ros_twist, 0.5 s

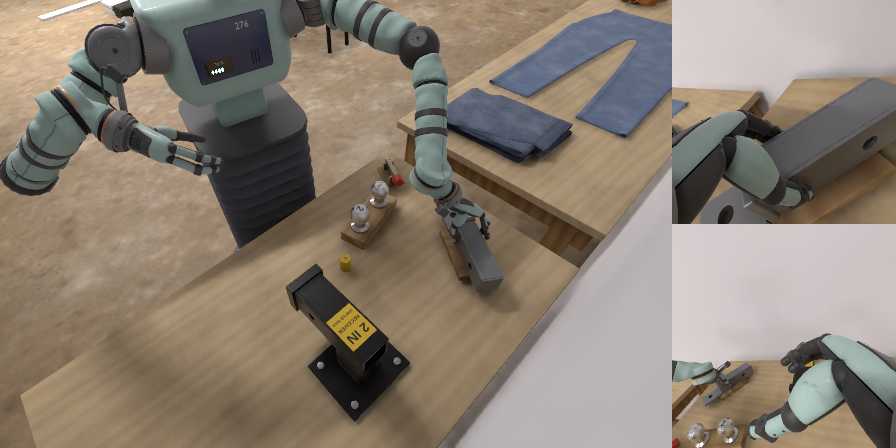R 407 -159 380, -5 84 -55, 100 7 2, 68, tips 13 -1 105, 17 80 106, 3 80 105. L 624 322 50, 32 -12 -94, -36 -93 0, 56, tips 13 -10 105, 17 -87 105, 4 -71 105. Base. Camera 947 -194 765, -57 28 -77, 49 87 -4

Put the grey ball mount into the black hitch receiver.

right_twist: {linear: {x: 0.000, y: 0.001, z: 0.000}, angular: {x: 0.00, y: 0.00, z: 0.00}}
right_gripper: {position: 0.069}
right_thumb: {thumb_x: 0.000, thumb_y: 0.000, thumb_z: 0.000}
right_index: {index_x: 0.000, index_y: 0.000, index_z: 0.000}
right_middle: {middle_x: 0.000, middle_y: 0.000, middle_z: 0.000}
left_twist: {linear: {x: 0.000, y: 0.001, z: 0.000}, angular: {x: 0.00, y: 0.00, z: 0.00}}
left_gripper: {position: 0.028}
left_thumb: {thumb_x: 0.011, thumb_y: -0.094, thumb_z: -0.046}
left_index: {index_x: -0.002, index_y: 0.076, index_z: -0.001}
left_middle: {middle_x: 0.001, middle_y: 0.040, middle_z: -0.012}
cmd_vel: {linear: {x: 0.000, y: 0.000}, angular: {z: 0.000}}
